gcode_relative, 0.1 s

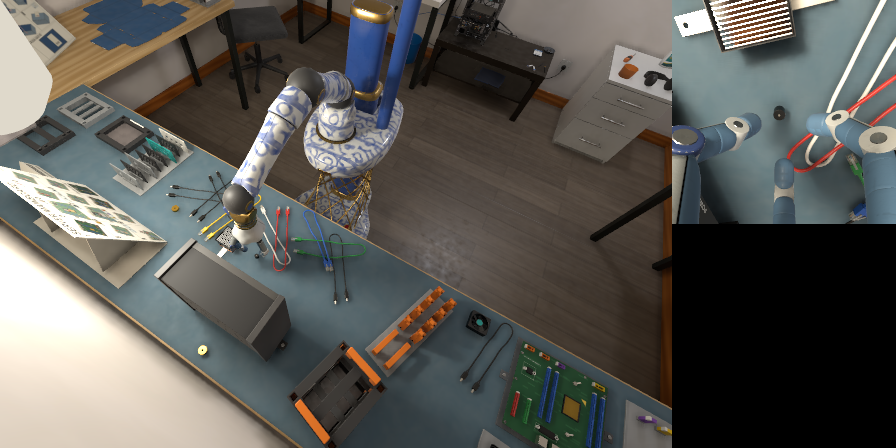R 631 -2 75, -1 -1 -100, -70 71 0, 44, tips 0 -30 146, 26 15 146, -26 15 146. Base. Camera 946 373 953, -49 -18 -85, -44 89 7

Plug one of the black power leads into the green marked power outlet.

G91 G1 X1.2 Y-0.5 Z-2.3 A0.0 B0.0 C0.0 S43.7
